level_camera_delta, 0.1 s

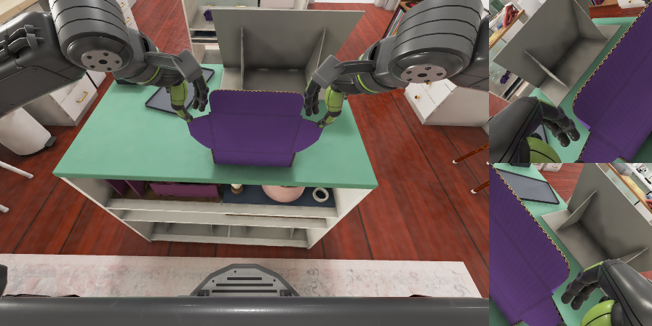R 152 302 327, 1 100 1, -29 -1 96, 23, tips 16 31 123, 23 69 125, 6 69 124, -10 40 65, -21 39 59. L -109 300 341, 0 100 1, -39 1 -92, 23, tips 16 -31 123, 23 -68 124, 6 -69 124, -10 -40 65, -21 -39 59. Base. Head 0 55. Camera 1226, 0 82 57, 100 0 0

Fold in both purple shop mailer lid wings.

R500513500500500500510t499492502i501503501m500502502r500500501l500500501 L500514500500500500510t499509501i500498501m500499501r500500501l500500501 B500500500 E501500
